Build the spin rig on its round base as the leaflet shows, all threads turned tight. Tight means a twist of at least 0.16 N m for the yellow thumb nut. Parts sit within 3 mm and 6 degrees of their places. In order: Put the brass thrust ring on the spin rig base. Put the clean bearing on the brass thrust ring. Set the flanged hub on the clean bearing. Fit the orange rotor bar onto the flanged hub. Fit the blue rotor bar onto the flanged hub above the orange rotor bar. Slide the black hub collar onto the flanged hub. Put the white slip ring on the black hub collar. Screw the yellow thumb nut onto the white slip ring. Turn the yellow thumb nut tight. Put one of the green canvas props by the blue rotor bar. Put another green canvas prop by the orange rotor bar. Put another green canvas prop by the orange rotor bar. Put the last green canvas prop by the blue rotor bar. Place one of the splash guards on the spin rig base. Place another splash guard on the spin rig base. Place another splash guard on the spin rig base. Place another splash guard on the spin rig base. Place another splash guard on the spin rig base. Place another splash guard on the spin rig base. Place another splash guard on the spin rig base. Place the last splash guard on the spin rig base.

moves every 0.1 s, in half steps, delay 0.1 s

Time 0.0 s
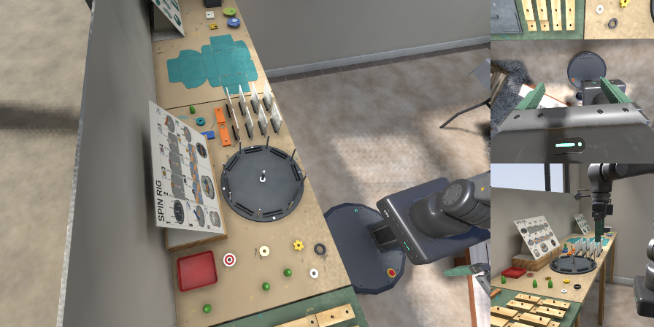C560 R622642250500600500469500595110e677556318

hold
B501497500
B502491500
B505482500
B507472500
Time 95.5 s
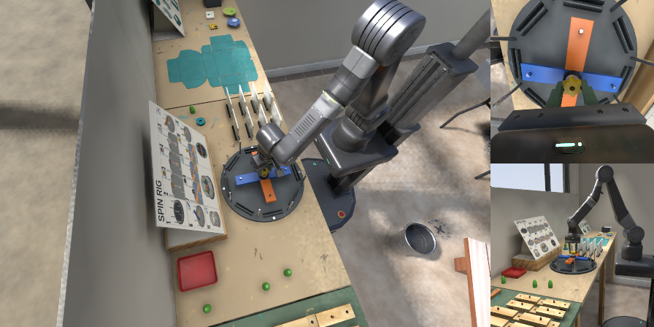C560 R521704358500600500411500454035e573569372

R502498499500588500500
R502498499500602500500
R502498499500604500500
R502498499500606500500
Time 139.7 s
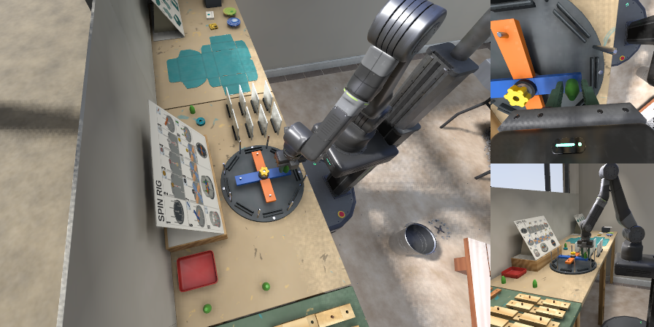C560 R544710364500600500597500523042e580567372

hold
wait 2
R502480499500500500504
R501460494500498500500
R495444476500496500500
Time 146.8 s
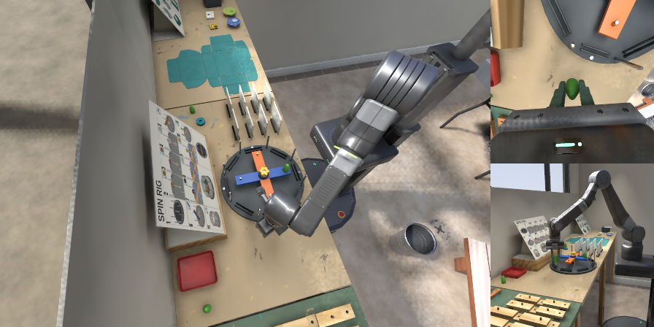C560 R525699308500600500581500559024e578576352

R509472601
R509482591
R508492577
R505504554
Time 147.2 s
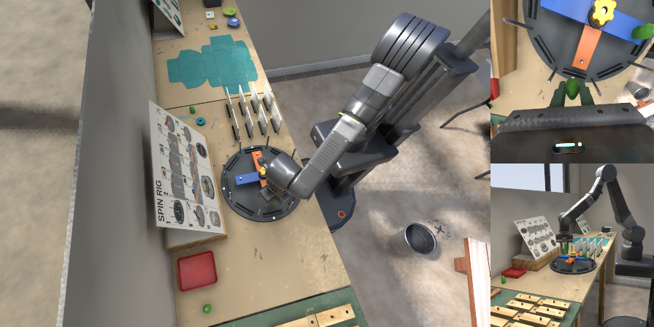C560 R526694329500600500581500559024e581569364

R504512532
R504510515
hold
hold
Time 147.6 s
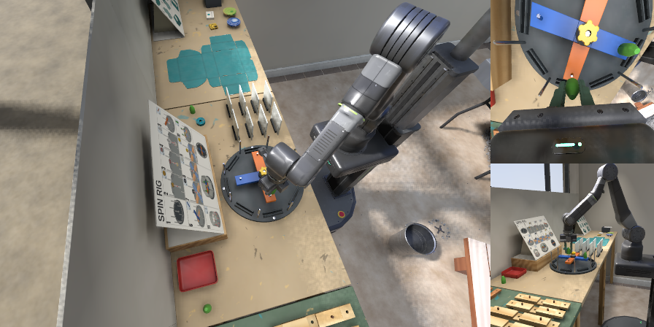C560 R527696335500600500581500559024e581569366

hold
hold
R500500500
hold
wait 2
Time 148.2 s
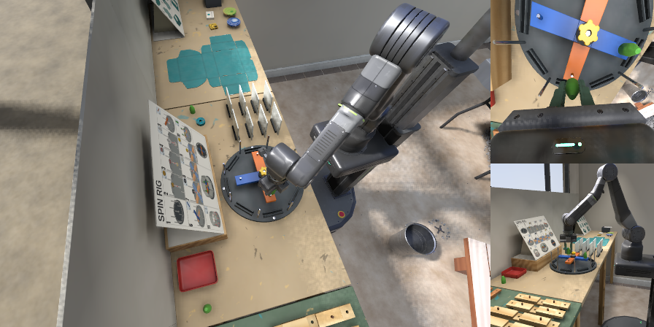C560 R527696335500600500581500559024e580569365

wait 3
R501516502
R502532503
R501536502
R501534502
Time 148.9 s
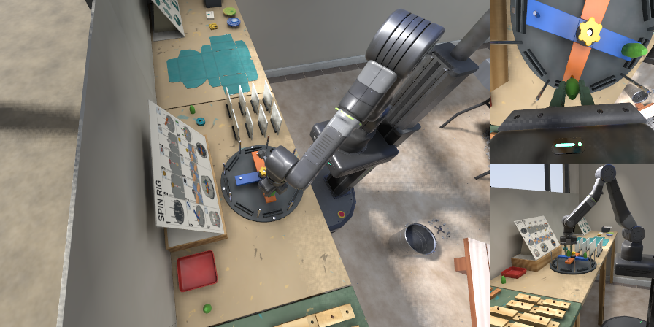C560 R527702335500600500581500559024e577571362

R502526503
R502516503
R501512502
R501512502
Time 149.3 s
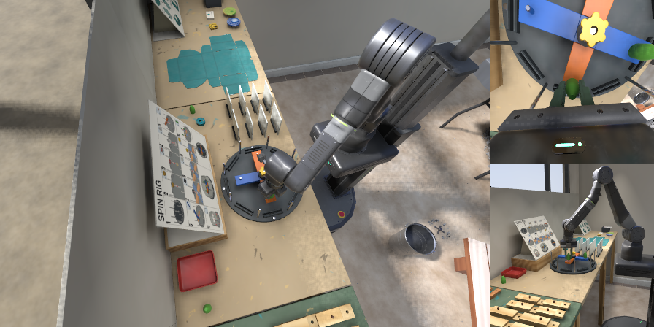C560 R527707335500600500581500559024e575573360

R501510502
R503508500
R503506500
R501504502
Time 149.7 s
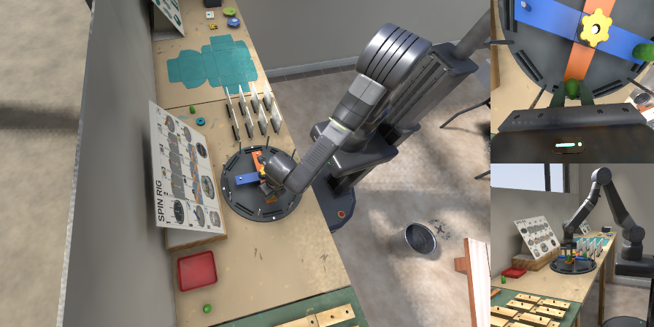C560 R527709335500600500581500559024e574574359

R501502502
hold
hold
R501498502500500500517
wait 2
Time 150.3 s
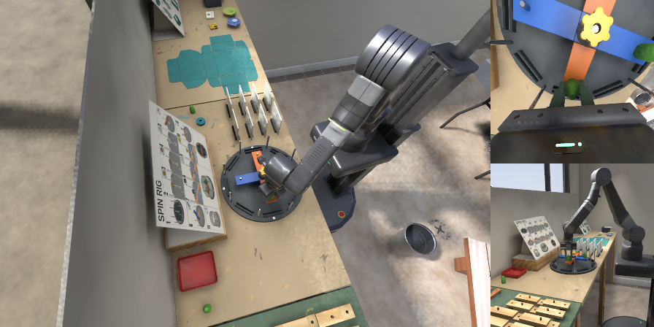C560 R527710335500600500581500559024e574575358

hold
hold
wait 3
R500480503500500500504
R494462509
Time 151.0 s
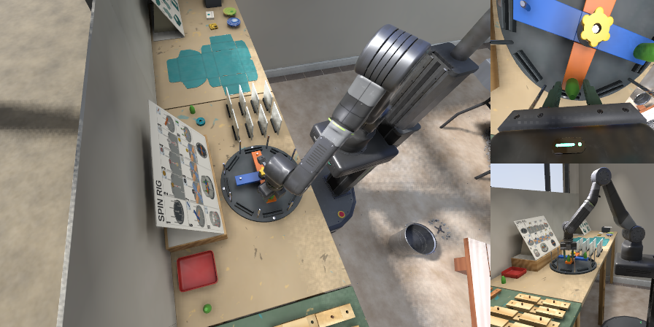C560 R527709335500600501581499559041e574574359

R481454532
R464452555
R449460571
R443472581
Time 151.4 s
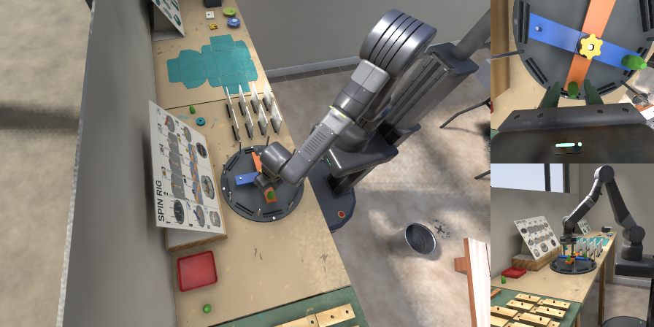C560 R521699343500600500581500559045e575570369

R440482586
R440488586
R438492584
R440494586
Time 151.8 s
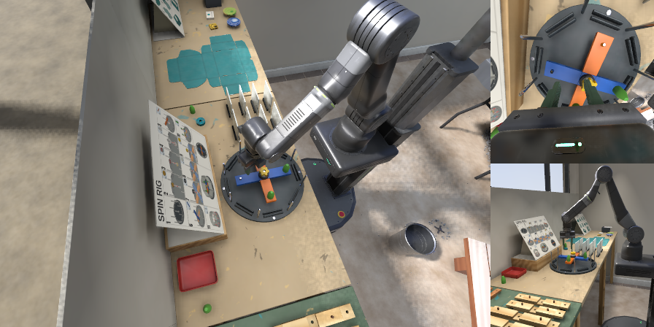C560 R507696362501600500581500559045e568571377

R438496587
R438498587
R438500584
R440500586
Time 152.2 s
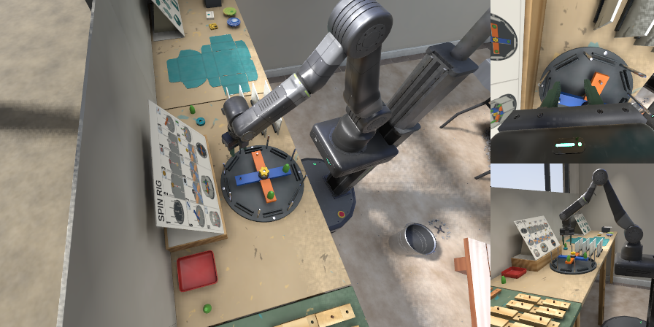C560 R492695381501600500581500559045e559574385

R440502586
R440502586
R438504584
R438504584
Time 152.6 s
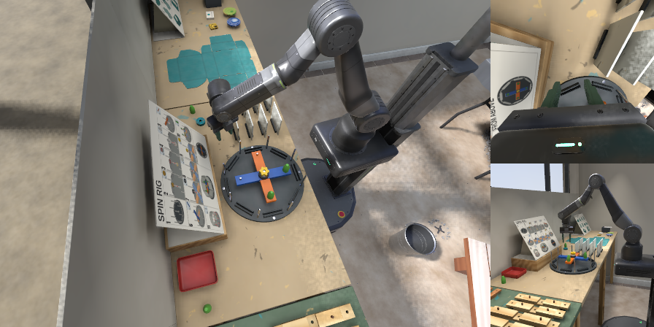C560 R478696400501600500581500559045e548580394

R440504583
R440506583
R438508584
R438508584
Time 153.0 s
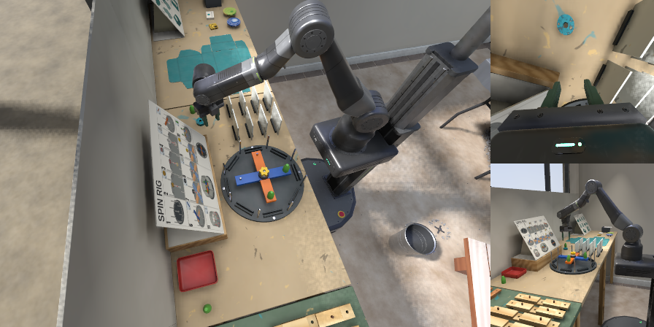C560 R464697419501600500581500559045e538590403

R440510583
R440512583
R441516582
R443520578
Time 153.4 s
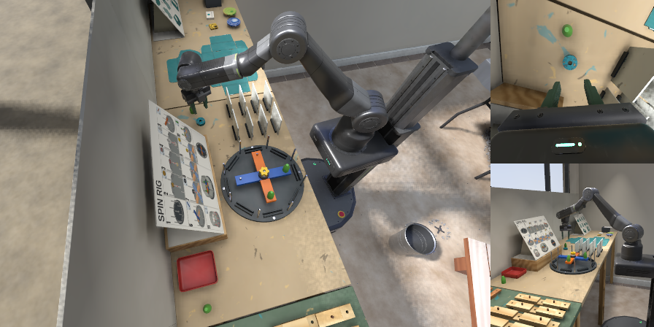C560 R449700438501600500581499559045e528604413

R451524567
R461526555
R477526535
R489524518
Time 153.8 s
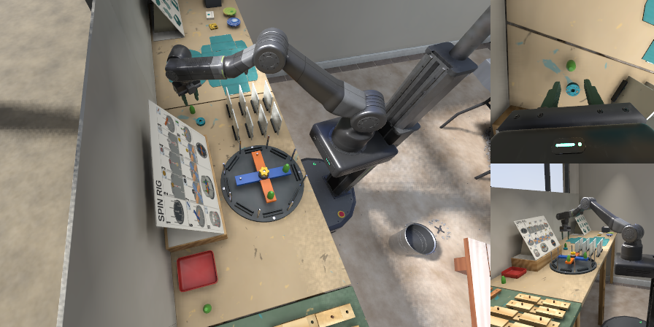C560 R439706452501600500581499559045e520619420

R496514505
hold
R503498498498500501500
hold
